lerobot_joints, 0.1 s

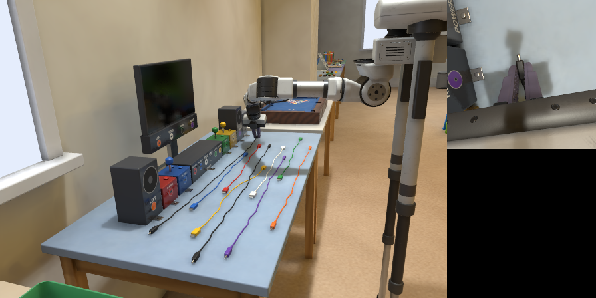R joints -16 94 106 87 -106 -51 24, 755 -340 35, 1 -42 -91, -100 -2 0, 11. Torso joints 592. Base. Camera 301 1341 500, 34 -89 -29, -94 -34 -6
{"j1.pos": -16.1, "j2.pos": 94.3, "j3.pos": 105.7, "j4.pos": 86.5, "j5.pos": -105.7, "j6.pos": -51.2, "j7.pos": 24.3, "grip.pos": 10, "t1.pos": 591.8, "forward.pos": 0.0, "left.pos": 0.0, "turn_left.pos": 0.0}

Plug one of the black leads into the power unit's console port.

{"j1.pos": -15.4, "j2.pos": 98.6, "j3.pos": 107.8, "j4.pos": 89.5, "j5.pos": -103.8, "j6.pos": -47.8, "j7.pos": 10.6, "grip.pos": 0, "t1.pos": 591.6, "forward.pos": 0.2, "left.pos": -0.1, "turn_left.pos": 0.0}
